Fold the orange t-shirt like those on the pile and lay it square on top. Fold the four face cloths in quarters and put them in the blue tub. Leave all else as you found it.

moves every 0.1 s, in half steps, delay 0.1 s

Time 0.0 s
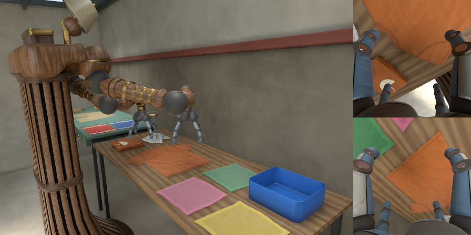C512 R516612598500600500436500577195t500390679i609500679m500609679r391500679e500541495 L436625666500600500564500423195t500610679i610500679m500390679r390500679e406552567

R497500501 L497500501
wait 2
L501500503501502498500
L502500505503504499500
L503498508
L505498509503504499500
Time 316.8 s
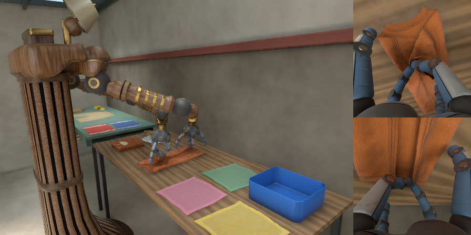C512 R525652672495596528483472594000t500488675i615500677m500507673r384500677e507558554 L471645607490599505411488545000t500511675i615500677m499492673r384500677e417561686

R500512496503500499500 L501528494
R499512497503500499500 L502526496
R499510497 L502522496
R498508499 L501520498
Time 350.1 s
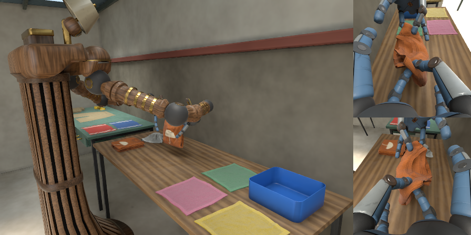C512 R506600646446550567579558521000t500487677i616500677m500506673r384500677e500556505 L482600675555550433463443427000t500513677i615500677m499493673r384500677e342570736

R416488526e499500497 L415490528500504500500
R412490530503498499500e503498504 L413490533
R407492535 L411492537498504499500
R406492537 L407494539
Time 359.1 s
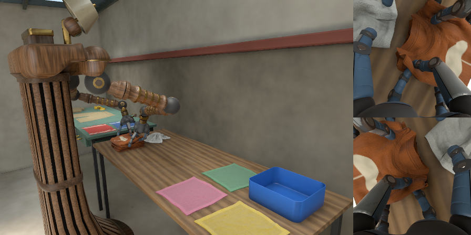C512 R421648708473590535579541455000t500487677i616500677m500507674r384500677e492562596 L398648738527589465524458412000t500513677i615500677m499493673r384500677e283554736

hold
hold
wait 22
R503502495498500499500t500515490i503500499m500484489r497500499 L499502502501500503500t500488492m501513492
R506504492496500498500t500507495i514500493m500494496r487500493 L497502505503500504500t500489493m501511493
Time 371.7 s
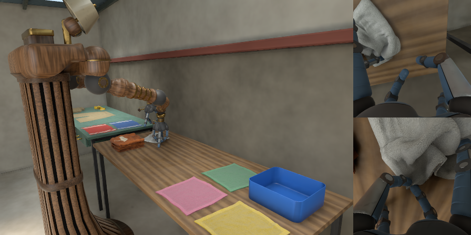C512 R462660725493600500600507496001t500487674i629501670m500507670r373500672e470553627 L443631784510599508410506542034t500527679i646500658m500474679r360500663e339534748

R495502497499500502500t500512494i494499503m500486493
R495502497498498504500t500513493i497499502m500485491
Ri497499502
R497504496499500502500t500513492i495500502m500484490
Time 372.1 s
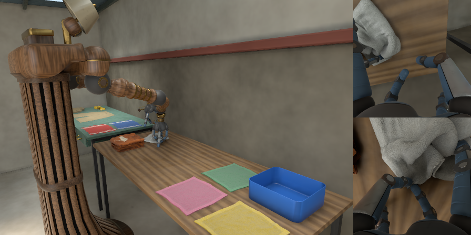C512 R462660725492600500600508497000t500488675i627500672m500508672r371500671e470554627 L443631784510599508410506542034t500527679i646500658m500474679r360500663e339534748

Ri498500501
Ri498500501m500483489
Ri494500503
Ri495500503
hold
Ri494499503
Ri496499502
hold
Ri495500503
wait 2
R500488491497498496500i496500502
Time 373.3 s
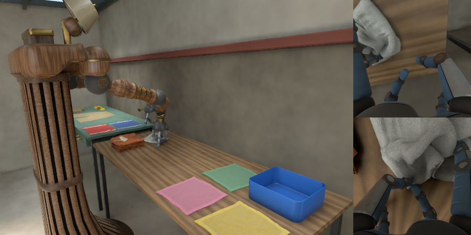C512 R461660725491600501600509497000t500488675i625500673m500508673r371500671e471554627 L443631784510599508410506542034t500527679i646500658m500474679r360500663e339534748

R503472486499494493500
R508462484498492490500t500513492
R511458478498492490500i497500501e524464492
R514466471499492493500e529464485
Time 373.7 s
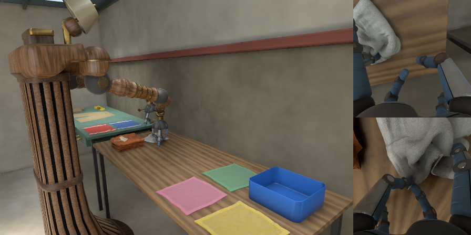C512 R462656723496600500600504500000t500488675i621500675m500508673r371500671e474550625 L443631784510599508410506542034t500527679i646500658m500474679r360500663e339534748

R517476466500492496500i497500501e531478477
R520484459i497500501e534488472
R525486454498496499500i497500501
R530490448
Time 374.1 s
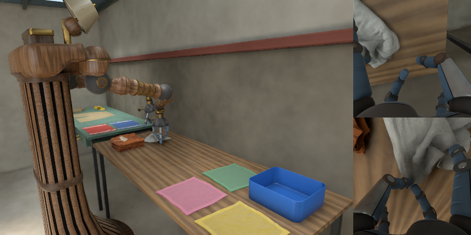C512 R466650717500600500600500505000t500488675i617500676m500508673r371500671e482544619 L443631784510599508410506542034t500527679i646500658m500474679r360500663e339534748

R529492445499496502500
R530496443
R531496446500498500500e534490459
R525498452
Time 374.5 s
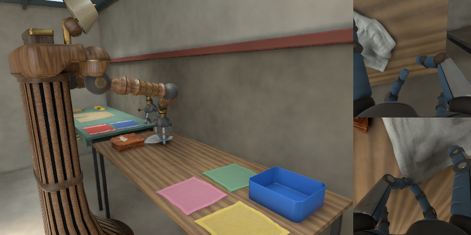C512 R472648706500600500600500508000t500488675i615500677m500508673r371500671e491543609 L443631784510599508410506542034t500527679i646500658m500474679r360500663e339534748

R520498463500498500500
R511502477
hold
R499500497497500501500
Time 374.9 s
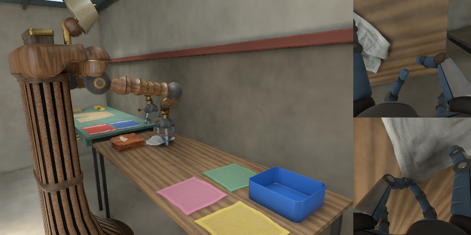C512 R477647698500600500600500509000t500488675i615500677m500508673r371500671e497541602 L443631784510599508410506542034t500527679i646500658m500474679r360500663e339534748

R498500499
hold
hold
hold
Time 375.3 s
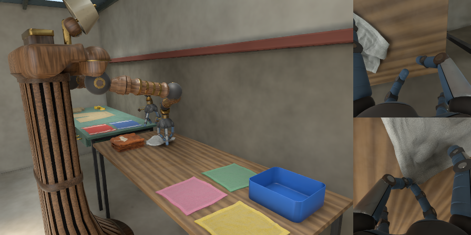C512 R477647698500600499600500509000t500488675i615500677m500508673r371500671e496541602 L443631784510599508410506542034t500527679i646500658m500474679r360500663e339534748

hold
R510500489 L508500488500498500500
R519502480 L516500477500496500500
R527502473502498501500 L520500468498494499500
R528502469e515494474 L522498464498494499500e519498498
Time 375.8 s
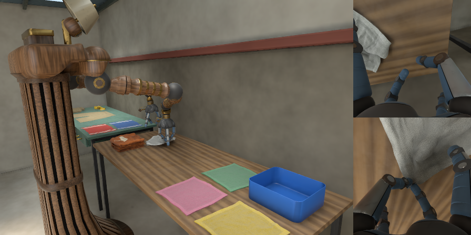C512 R480648695500600499600500509000t500488675i615500677m500508673r371500671e497541600 L445631781510599508409506540034t500527679i646500658m500474679r360500663e340534747

R533502465500498500500 L524500460498492499500e524498496
R534502463 L526500455498490499500e529498496
R536502458500498500500 L531500450496490500500
R538502454500496500500 L532498449496490500500
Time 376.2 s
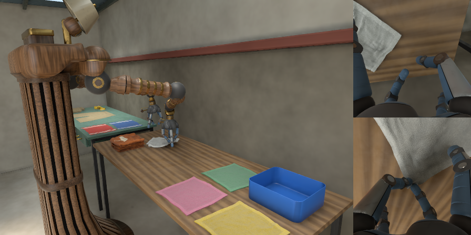C512 R487648688500600500599500511000t500488675i615500677m500508673r371500671e501540593 L451631772510599507406507534034t500527679i646500658m500474679r360500663e344534747

R542502451 L531498446496490500500
R541502449500496500500e517494460 L533500442498490499500
R541502447 L535500441498488499500
R541502447500498500500 L536500440496488500500e538500490
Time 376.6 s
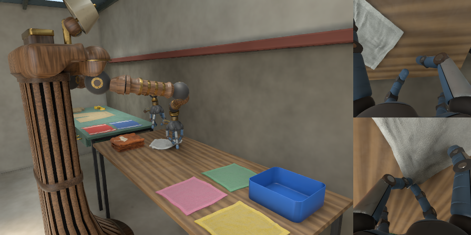C512 R496648678500600500599500514000t500488675i615500677m500508673r371500671e506539583 L458631761510599506404508526034t500527679i646500658m500474679r360500663e350535745

R541504444498498499500 L535502437496488500500e537502489
R539502439498496499500 L535500437496488500500e539502488
R531502433 L535500437496490503500
R526502428500498500500e514492435 L533502436498490504500
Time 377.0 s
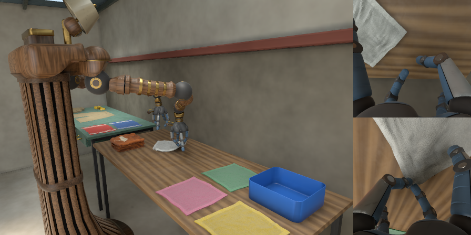C512 R505649665500600499599500516000t500488675i615500677m500508673r371500671e510538571 L467631747509600503402509517034t500527679i646500658m500474679r360500663e358535743

R523502431500498500500e511490441 L533504436498490504500
R519502434500498500500e508494442 L531504437498490504500
R512504435e507496445 L530506439496492503500
R508502437499498502500e506488447 L529506441496492503500
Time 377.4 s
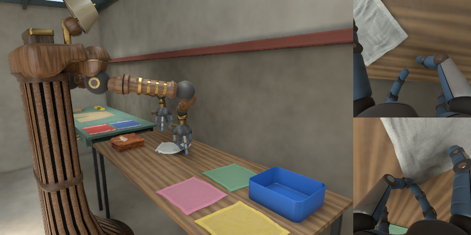C512 R510649650500600500598500517000t500488675i615500677m500508673r371500671e512536557 L474631734506600503401506509034t500527679i646500658m500474679r360500663e368535740

R505500440497496501500e504488451 L526506442498492504500
R499500442e501496452 L525506443498492504500
R494502444500498500500e500494449 L521506448498492504500
R493502446500498500500e499492451 L519506452498494504500
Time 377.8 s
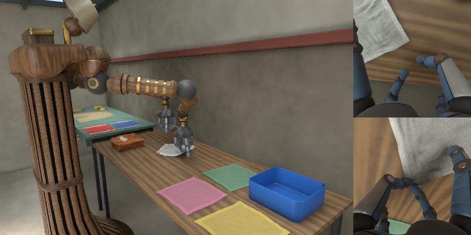C512 R511649638500600499598500519000t500488675i615500677m500508673r371500671e513534545 L480633721503600501400503502034t500527679i646500658m500474679r360500663e377537735

R491502451e499494462 L518506458498494504500
R490502457500498500500e498496468 L517506461499494502500
R489502463e498494468 L514504467499496502500
R488500470 L509504473499496502500
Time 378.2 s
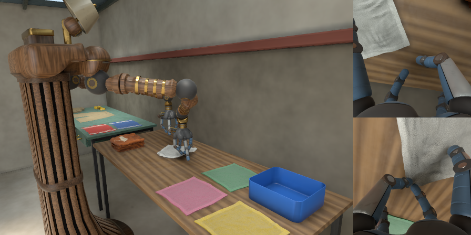C512 R509650627500600500598500521000t500488675i615500677m500508673r371500671e513532535 L484634712500600500400500498034t500527679i646500658m500474679r360500663e384538731

R494500481 L503502484
R496500494
hold
hold
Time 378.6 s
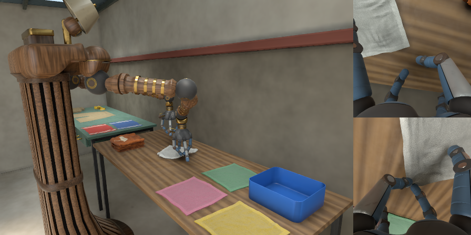C512 R508650624500600500598500521000t500488675i615500677m500508673r371500671e513532532 L485634709500600500400500496034t500527679i646500658m500474679r360500663e386539729

hold
L498500499
R497500501
hold
R497500501
hold
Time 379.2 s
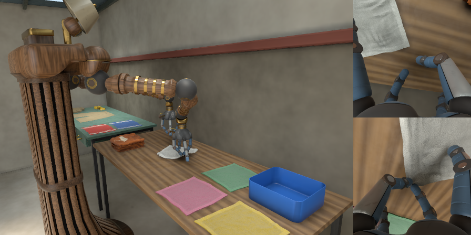C512 R508650624500600500598500521000t500488675i615500677m500508673r371500671e513532532 L485634709500600500400500496034t500527679i646500658m500474679r360500663e386539729

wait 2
R498506499500506500500 L492500494500498500500
R498512499500512500500 L484500488500496500500
R497516496500518500500 L479500483500496500500
R497518496500522500500 L476502481500496500500
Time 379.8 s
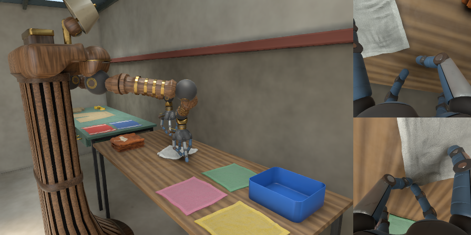C512 R508651624500600500599501516000t500488675i615500677m500508673r371500671e513533532 L484634708500600500400500495034t500527679i646500658m500474679r360500663e385539730

R497520496501524498500 L475502479500494500500
R497520496501522498500e498514504 L473502478498492499500
R497516496500520500500 L472502475498492499500
R498512499500516500500t500512492m500484489 L470504474500492500500e487494509
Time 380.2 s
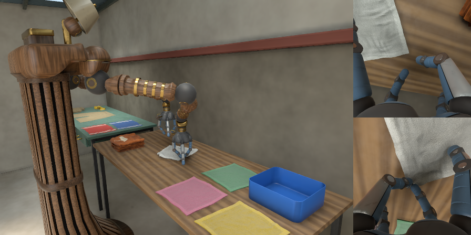C512 R508655624500600500600500499000t500488675i615500677m500508673r371500671e512537531 L479635704500600500400500490034t500527679i646500658m500474679r360500663e382539732

R501506498t500511493m500486491 L468504473500492500500e490498506
R504500497t500510494m500488492 L469502472500492500500e488500507
R504498497t500506497i508500496m500493496r496500497 L470504470499490502500
R501500498t500497501i517500491m500504502r493500495 L470506470499490502500
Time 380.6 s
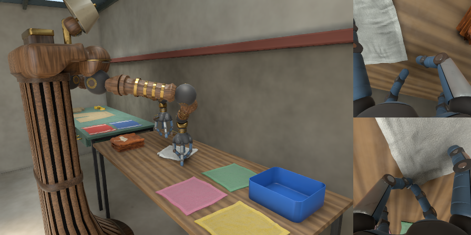C512 R509656623500600500600500492000t500488676i615500677m500508673r371500671e512538531 L473635698501600500401501484034t500527679i646500658m500474679r360500663e378539734

R504498497t500491503i527500483m500513505r485500488 L470504470500490500500
R504498497i520500487m500513506r487500489 L469506472500490500500
R504498497t500490502i514500489m500514504r491500493 L470506470500490500500
R503498499t500496501i507500494m500506502r495500495 L475508470500490500500e495504502
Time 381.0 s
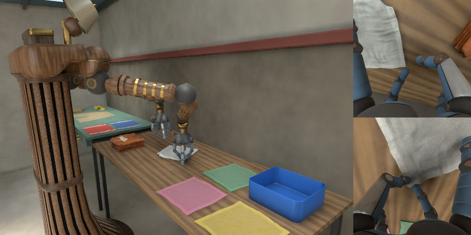C512 R510656623500600500600500492017t500481678i639500663m500517677r359500662e512538530 L467636692500600500403500476034t500527679i646500658m500474679r360500663e376540735

R503498499t500494500m500507500 L477508469498490499500
R504498497 L478508467498492499500
R499492497500496500500 L482510464500492500500
R495484497500490500500 L485510462501492498500
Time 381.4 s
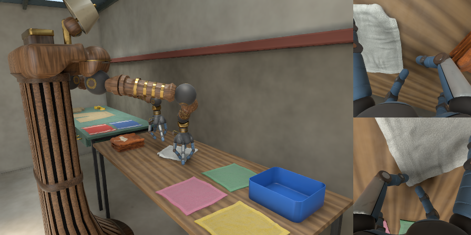C512 R511656623500600500600500492032t500474679i645500658m500526679r355500658e512538530 L462638685501600500405501469034t500527679i646500658m500474679r360500663e374542736

R493478496500484500500r499500500 L488512461501492498500
R491476496500480500500 L491514460501492498500e514512489
R491478496500478500500 L494514457500492500500e517510488
R489484495500476500500 L497514456500492500500e520512485
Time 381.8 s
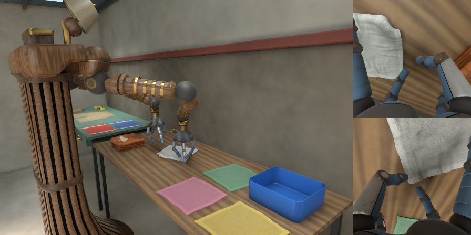C512 R510651622500600500600500503035t500473679i645500658m500527679r353500657e512534529 L460640676502600501407502463034t500527679i646500658m500474679r360500663e376545734

R489492495499476497500 L499516457501492498500e521516484
R487498494499474497500 L501516456501492498500e519516485
R487500496501472498500 L502514459499494497500
R487500494501474498500 L503514462499494497500
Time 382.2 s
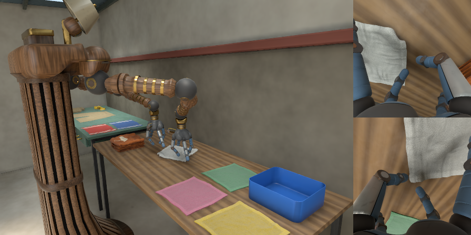C512 R508649621501600500597499522035t500473679i645500658m500527679r354500657e513531529 L460643667502600501410503457034t500527679i646500658m500474679r360500663e381548730

R487500494501476498500e502486501 L505514462501494498500
R487500496502476496500 L505514467501494498500
R488500497502476496500 L504512469500494500500
R488502497501480498500 L505510471500496500500
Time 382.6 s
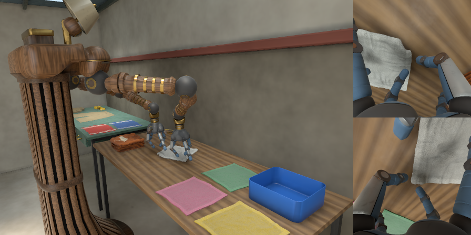C512 R505649620503600501591497541035t500473679i645500658m500528679r354500657e513528528 L461646659504600502412504453034t500527679i646500658m500474679r360500663e385551726

R491502496501484498500 L505510476501496498500e516504486
R493500496501488498500 L503510479
R495500497500492500500
hold
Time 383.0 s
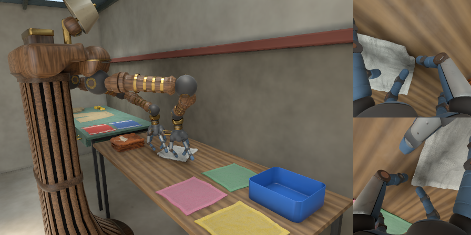C512 R504649619504600503585495552035t500473679i645500658m500528679r354500657e513527528 L463649654504600503413504450034t500527679i646500658m500474679r360500663e389553723

R497500501 L498500499
hold
hold
hold
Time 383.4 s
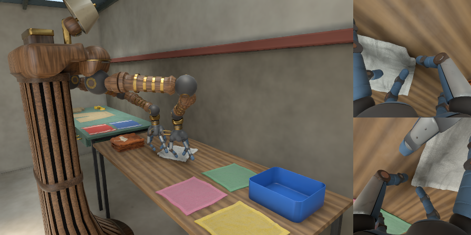C512 R503649619503600502584496554035t500473679i645500658m500527679r354500657e513527528 L463649653504600502413504450034t500527679i646500658m500474679r360500663e389553723

L497500501
hold
hold
L497502501
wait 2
R499508502 L498508499
R500518504 L498518499501500498500
R500526504 L499526497
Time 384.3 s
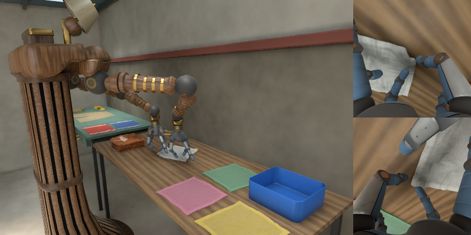C512 R504650619503600502584496554035t500473679i645500658m500527679r354500657e513528528 L463650653504600502413505450034t500527679i646500658m500474679r360500663e389554723

R501530507 L499528497502500496500
R501532507 L498530499
R501530507e500518518 L498530499502500496500e500512496
R499526506 L501528498e500512496
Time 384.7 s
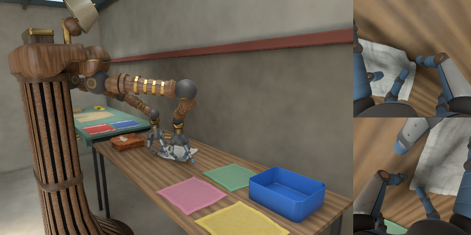C512 R504657621503600502584496554035t500473679i645500658m500528679r354500657e513533530 L463656653506600503413507450034t500527679i646500658m500474679r360500663e388557721

R500520504t500502500m500498500 L498520499t500498500m500501500e500510496
R501512503t500504498i499500501m500494497r501500501 L499512502501500498500t500497499i499500501m500505498r495500495e501502498
R504506502501500498500t500509496i495500505m500486494r505500504 L503504504t500498500i500500499m500502500r494500495
R504506502t500514493i492500506m500479489r509500507 L505504504502498496500t500498499i499500500m500504498
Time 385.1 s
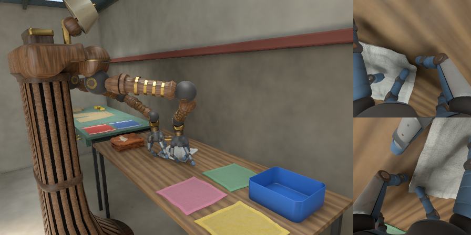C512 R505660622504600502584496554029t500476677i645500658m500524677r354500658e513535532 L464659653507600504413508451029t500525678i646500658m500476678r360500663e389559721

R501504503501500498500t500512494i492500506m500482490r508500507 Lt500493497i495500504m500511495r498500498
R501500503t500512494i492500506m500484490r508500506 L503502504502500496500t500487493i494500505m500519489r504500504
R501498503501500498500i492500505m500491495r508500506 Lt500487493i492500506m500519489r509500507
R504498502i492500505r508500506 L502500501502500496500t500489494i492500506m500516491
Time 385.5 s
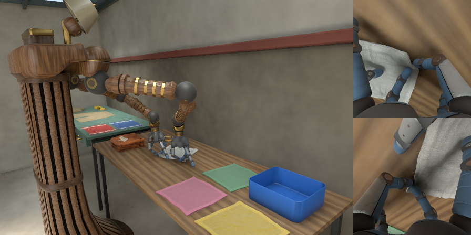C512 R506661622504600503584495554000t500488672i636500665m500506668r364500666e513535533 L465660654509600505414510450007t500515674i641500662m500489671r358500661e389559721

R502500501501500498500t500507497i492500505m500492497r503500502 L504500502502500496500t500492496i492500506m500512493r509500507
R501500503502500496500t500508496i492500505m500491496 L504500502502500496500i492500505r504500503
R501500503t500510495i492500505m500490495 L501500503502500496500t500491496i492500505m500512493r502500501
R501500503501500498500t500513494i491500505m500488494r501500501 L501500503503500495500t500490495i492500505m500513493
